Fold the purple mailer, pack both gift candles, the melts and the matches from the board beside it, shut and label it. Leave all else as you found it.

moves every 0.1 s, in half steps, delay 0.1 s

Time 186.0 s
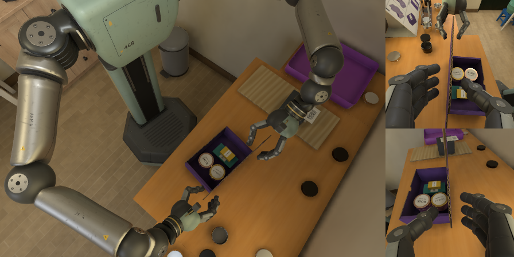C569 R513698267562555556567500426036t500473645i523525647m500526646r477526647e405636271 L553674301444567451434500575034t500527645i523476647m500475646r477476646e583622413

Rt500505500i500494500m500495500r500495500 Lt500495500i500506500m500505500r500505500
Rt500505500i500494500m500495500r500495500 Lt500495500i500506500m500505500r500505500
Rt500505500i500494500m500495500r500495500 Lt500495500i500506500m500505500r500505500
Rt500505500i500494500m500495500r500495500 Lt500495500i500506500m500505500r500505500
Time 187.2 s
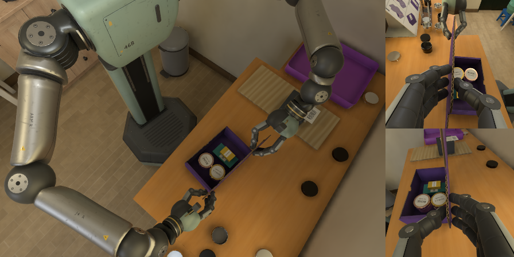C569 R513698267562555556567500425003t500488645i523507647m500509647r477509647e405636271 L553674301444567451434500575002t500512645i523494648m500492647r477492647e583622413

Rt500504498i500495498m500499499r500498499 Lt500488494i500509496m500505497r500505497
Rt500512494i500490496m500495497r500495497 Lt500480489i500513494m500508495r500508495
Rt500520489i500486494m500491495r500491495 Lt500478488i500514493m500509495r500510495
R499498506t500521488i500486494m500489495r500489495 L499498506493500495500r500509496
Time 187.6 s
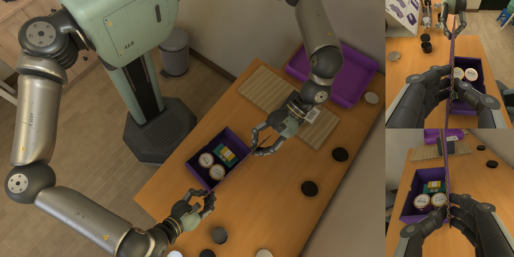C569 R513698267562555556567500426000t500490645i523506647m500507646r477507646e405636271 L552674301444567451434500575000t500510644i523495647m500495645r477495645e583622413

R501498507t500521488 L502498509483500485500
R502498509 L499498511474500477500
L495498514470500475500
R501496504500498500500t500520489 L493500513472500477500
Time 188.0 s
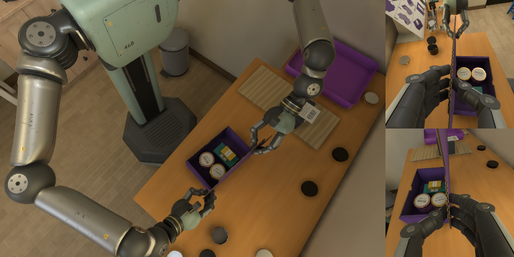C569 R513698268562555556567500425000t500491644i523506647m500506646r477506646e405637271 L552674302453566442435518574000t500510644i523494647m500495645r477496645e584623419

L491502512474500477500
L490504513474502477500i500517492r500506497
L487506515473502475500
L487508515473502475500
